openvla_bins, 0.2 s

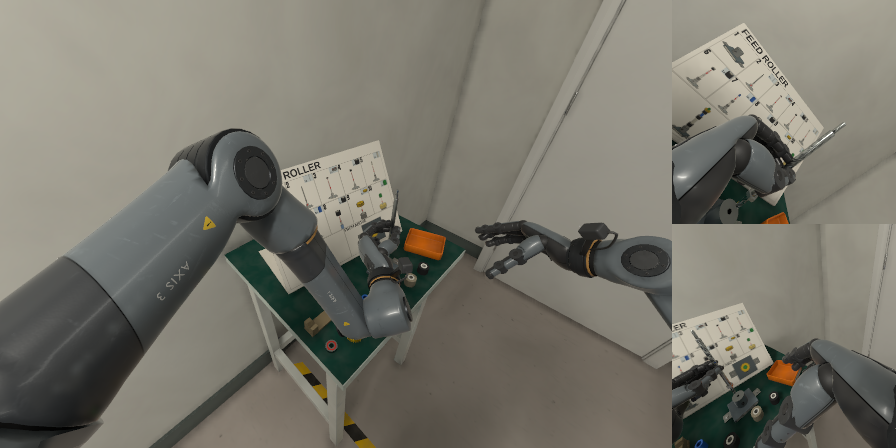R 313 56 546, -72 38 58, 27 -61 74, 96, tips 17 -13 122, 29 106 123, 6 107 125, -18 107 121. L 131 11 632, 61 -49 62, 79 38 -48, 6, tips 17 -36 123, 24 -58 124, 6 -58 124, -14 -43 57. Base. Head 7 39. Camera 573, 0 -78 -63

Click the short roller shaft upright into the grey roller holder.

128 128 128 128 128 128 255 128 128 128 128 128 128 128 128 128 128 128 128 128 128 128 128 128 129 0 129 128 128 128 128 128 128 128 128 128 128 128 128 128 128 128 128
